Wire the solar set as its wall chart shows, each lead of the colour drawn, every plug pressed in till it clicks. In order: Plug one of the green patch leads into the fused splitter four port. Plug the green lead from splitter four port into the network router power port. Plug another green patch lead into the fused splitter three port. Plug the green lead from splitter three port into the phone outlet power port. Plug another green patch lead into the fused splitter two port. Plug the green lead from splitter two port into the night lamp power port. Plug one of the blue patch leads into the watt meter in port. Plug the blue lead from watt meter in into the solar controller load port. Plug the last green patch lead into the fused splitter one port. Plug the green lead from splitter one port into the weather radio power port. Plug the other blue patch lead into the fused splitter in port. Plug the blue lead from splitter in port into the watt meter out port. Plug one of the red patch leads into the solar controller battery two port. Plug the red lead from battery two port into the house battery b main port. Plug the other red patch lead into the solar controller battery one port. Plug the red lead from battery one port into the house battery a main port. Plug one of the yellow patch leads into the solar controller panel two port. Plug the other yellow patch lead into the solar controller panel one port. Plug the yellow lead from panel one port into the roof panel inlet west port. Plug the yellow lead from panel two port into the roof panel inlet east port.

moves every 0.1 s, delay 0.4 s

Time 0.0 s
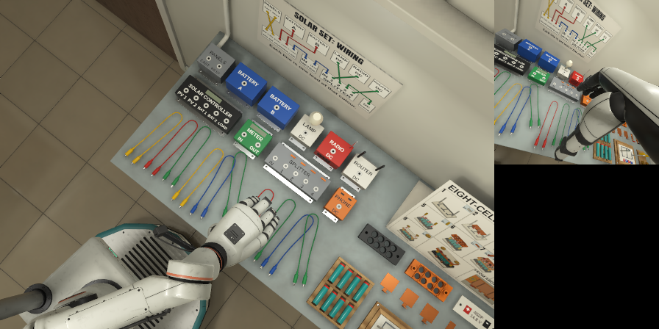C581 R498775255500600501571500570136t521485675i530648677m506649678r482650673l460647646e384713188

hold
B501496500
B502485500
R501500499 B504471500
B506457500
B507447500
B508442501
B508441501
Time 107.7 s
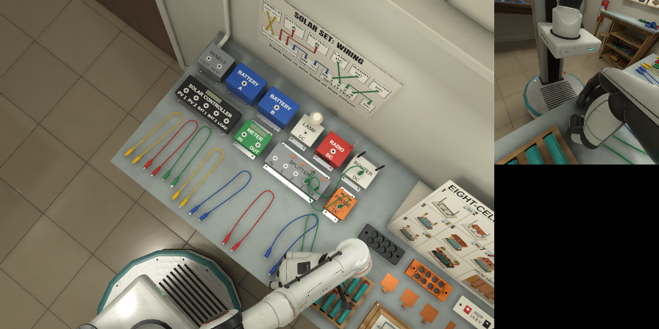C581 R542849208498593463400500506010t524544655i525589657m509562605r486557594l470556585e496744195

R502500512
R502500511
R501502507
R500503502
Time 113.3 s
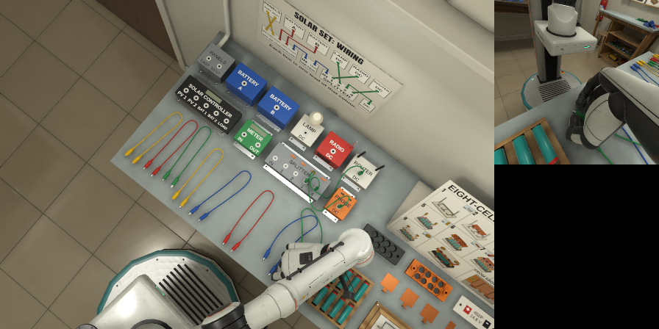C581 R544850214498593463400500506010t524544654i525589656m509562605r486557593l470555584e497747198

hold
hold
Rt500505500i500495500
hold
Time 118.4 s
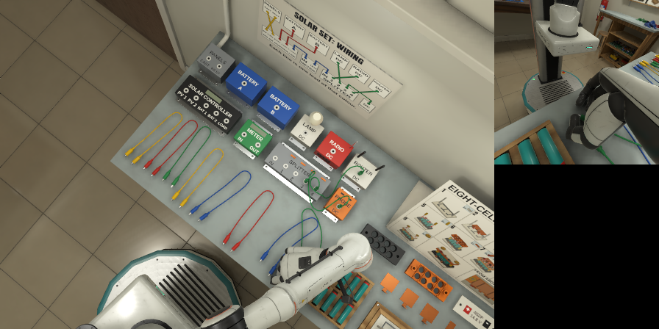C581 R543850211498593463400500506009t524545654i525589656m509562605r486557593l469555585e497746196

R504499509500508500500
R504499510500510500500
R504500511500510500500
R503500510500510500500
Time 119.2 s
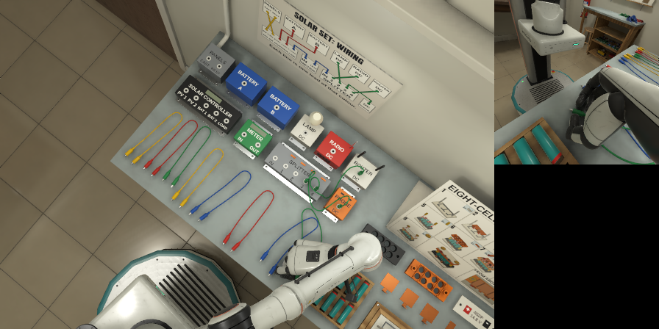C581 R546849217492593463402500521009t524545654i525589656m509562605r486557593l469555585e500750197

hold
hold
Rt500502500i500498500
Rt500504500i500496500
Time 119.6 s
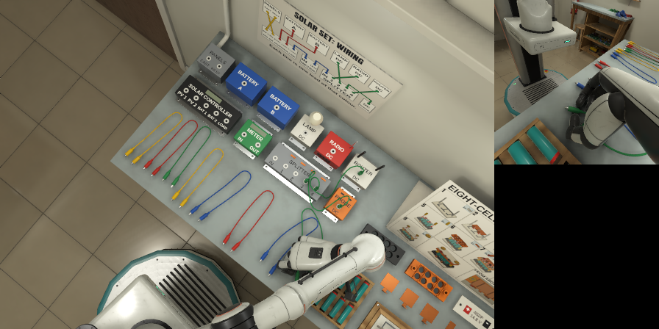C581 R547850219490592463404500528009t524545654i525589656m509562605r486557593l469555585e502753197

Ri500496500
Rt499503500i500496500
Ri500496500
Rt500502500i501496500
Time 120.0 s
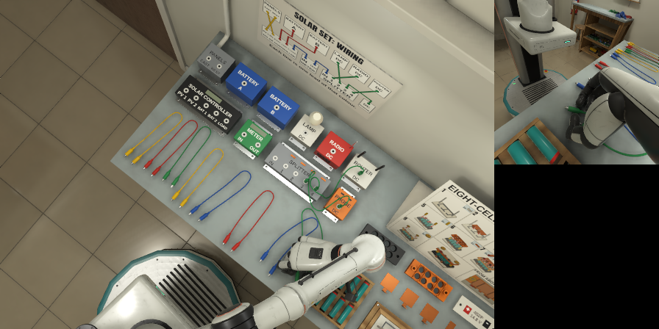C581 R547851219489593464404500528008t525546654i525588656m509562605r486557593l469555585e502753197

Rt500503500i501495500
hold
Rt500503500i500495500
Rt499500500i500499500
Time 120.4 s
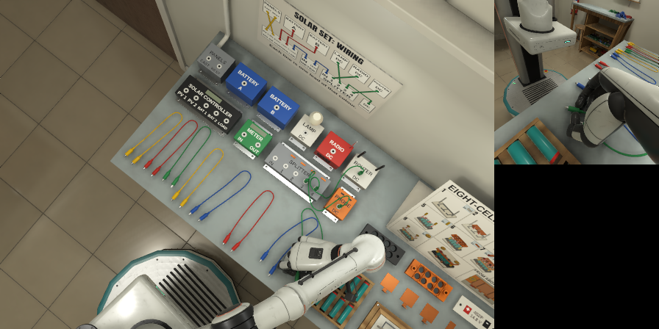C581 R547851219489593464404500528002t524549654i525584656m509562605r486557593l469555585e502752197

Rt500504498i500496497m500500497r500501498l501500498
Rt501508496i502492495m500499495r500500496l501501496
Rt501509496i502491495r500500496
Rt501508497i501493497m500500495r500500496l501501496
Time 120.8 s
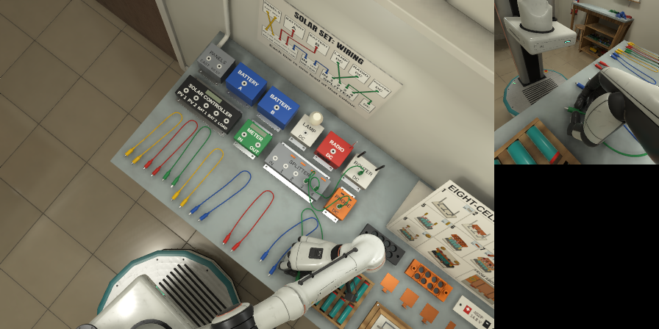C581 R547850219489593464404500528000t525551654i526580657m509562605r486557593l469555585e502752197

Rt500505499i500496499m500500495r500500496l501501497
Rt500504499i500497499m500500496r500501496l501501497
R499498499t501505498i501495498m500500496r499501496l500501497
R499493498503502500500t501507497m500500496r499501496l500501497
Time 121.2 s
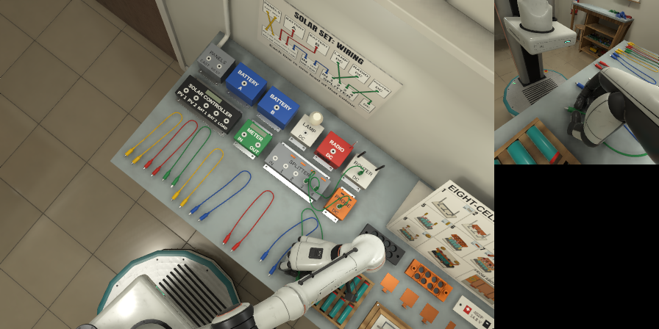C581 R547851219489593464404500528000t525552653i527578655m509561600r486557589l470556581e502753197

R499486497507504499500t501505498m500500496r500501496l500501497
R500483495512507500500t500504498i500496498m500501497r500501497l500501497
R500484495515509501500i500497499m500502497r500502497l500501497
R500486495516509501500i501496498
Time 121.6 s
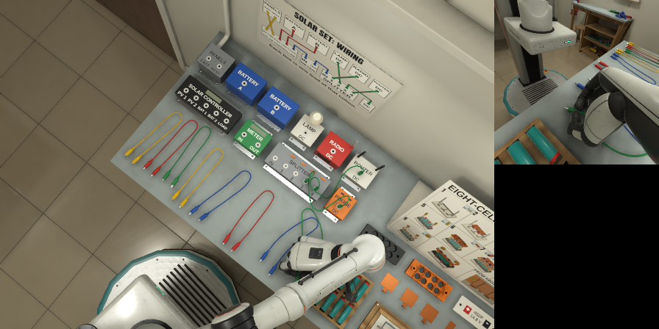C581 R547850219489593465404500528000t525553654i526578656m509561594r486558584l470558576e502752197

R499486496517510501500i501497498m500502498r499502499
R499486496517510500500m500501499
R499487497516510500500t501505498i501496498
R499488499516510500500t500503499i500497499
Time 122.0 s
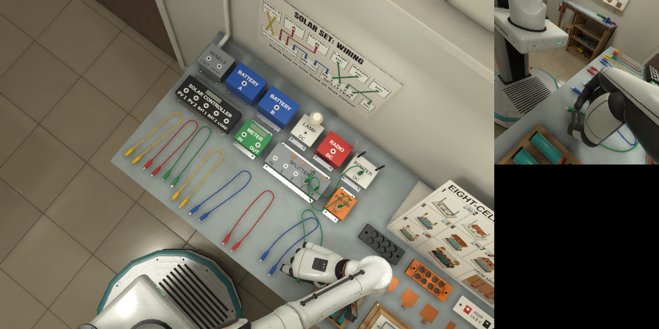C581 R547844219486598483408494538000t525553654i526578656m509563590r486560580l469559572e500746190

R499488501516510499500t500504498i500496498
R499489504516510499500t500503498r500501499
R499490506516510499500t501504498
R499491507516510498500
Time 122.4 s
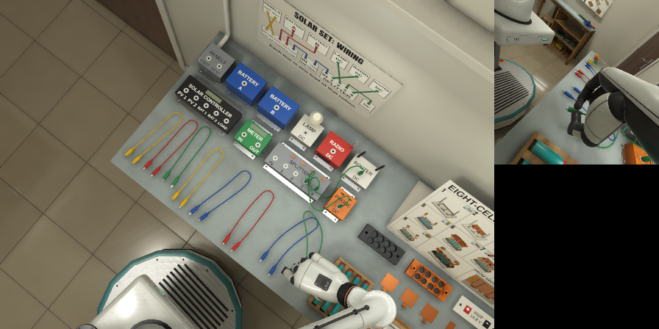C581 R547838219486599510414483548000t525553654i527578656m509564589r485561580l469559572e496739180

R498492508515511498500i501497499
R498493510515511498500i501496498
R499494511515511497500
R499494512515512497500t501505498i501495498
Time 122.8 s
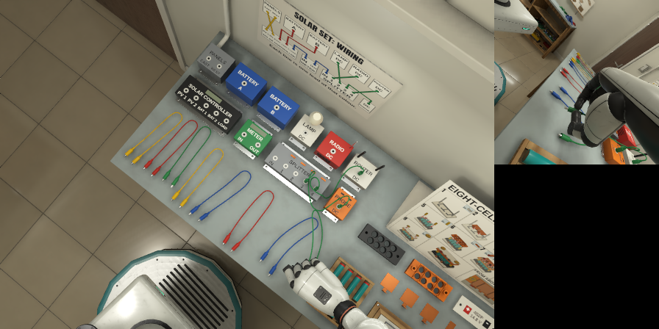C581 R547834222491593535422472555000t525553654i526578656m509564589r486561579l469559572e493734173

R498495513514512497500t500504498i500496498
R498495515513513496500t500505498
R498495516513513496500t500504498
R498495517512513495500t501505498
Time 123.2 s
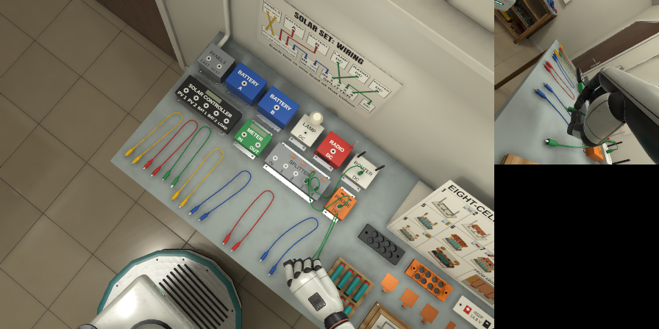C581 R548830228503583555430462561000t525553654i526578656m509564589r486561579l469559572e488730169

R498496519511514494500t501506497i501494497
R497495522510515493500t501508497i501493497
R498495524508515492500t501509496i501492496
R498495527507515490500t501510495i502491495
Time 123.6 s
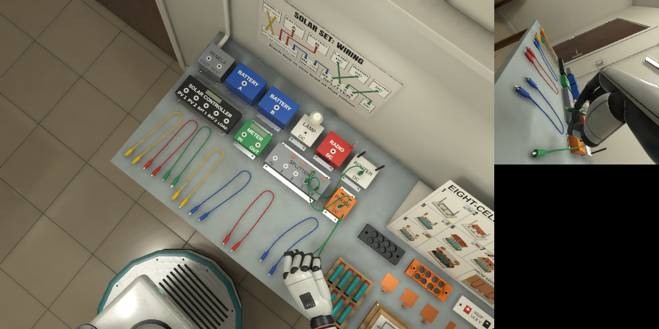C581 R548828236519571568440453565000t525553654i526578656m509564589r486561579l469559572e484727167

R498494529505514489500
R498494530503514488500t501511495i502490495
R499495532501513487500
R499495532499512487500
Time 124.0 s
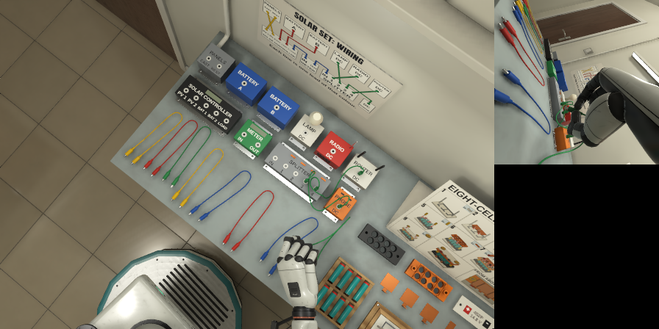C581 R550825246542558569451450572000t525553654i526578656m509564588r486561579l469559572e478723169

R499495533497511487500
R499495534496510487500
R499495534495510488500
R499495534495509489500
